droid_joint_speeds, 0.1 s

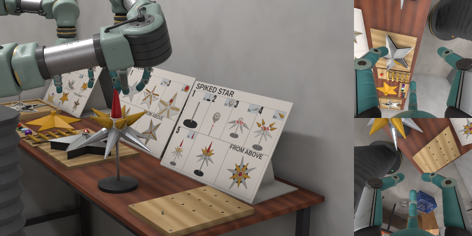R joints 105 48 -79 110 -125 138 -87, 435 -244 318, 0 -2 -100, 18 -98 2, 43, tips 0 -30 146, 26 15 146, -26 15 146. L joints 112 30 -105 94 -104 103 -121, 517 147 256, 0 0 -100, -86 -51 0, 114, tips 0 65 146, 57 -32 146, -56 -33 147. Torso joints 382. Base. Camera -465 -1342 595, 68 69 -25, 72 -70 0

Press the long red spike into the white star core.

[-0.18, 0.29, 0.22, 0.16, -0.12, 0.12, -0.21, 0.69, 0.000, 0.000, 0.000, 0.000, 0.000, 0.000, 0.000, 0.000, 0.000, -0.01, 0.00, 0.00, -0.01, 0.00, 0.00, -0.01, 0.20, 0.000, 0.000, 0.000, 0.000, 0.000, 0.000, 0.000, 0.000, 0.000, 0.001, 0.000, 0.000, 0.00]
